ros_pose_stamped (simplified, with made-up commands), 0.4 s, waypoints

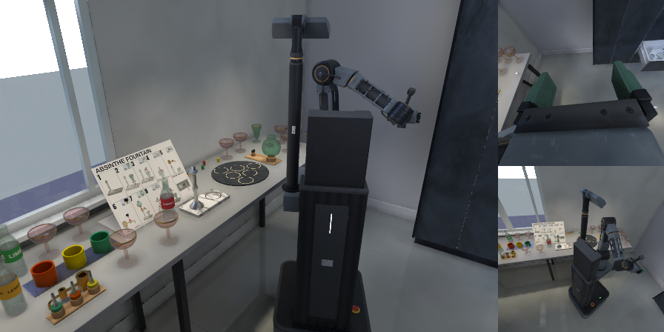R 107 -294 399, 89 -32 -32, -33 -94 4, 94. Base. Camera -1412 99 811, 90 17 -40, 18 -98 -2
pose: {position: {x: 0.1073, y: -0.2937, z: 0.3992}, orientation: {x: 0.804, y: -0.123, z: 0.570, w: 0.115}}
gripper: {position: 0.0940}
base: {forward: 0.0000, left: 0.0000, turn_left: 0.000}

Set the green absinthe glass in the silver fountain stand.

pose: {position: {x: 0.1074, y: -0.2931, z: 0.3993}, orientation: {x: 0.804, y: -0.123, z: 0.570, w: 0.115}}
base: {forward: 0.1182, left: 0.0093, turn_left: 0.166}
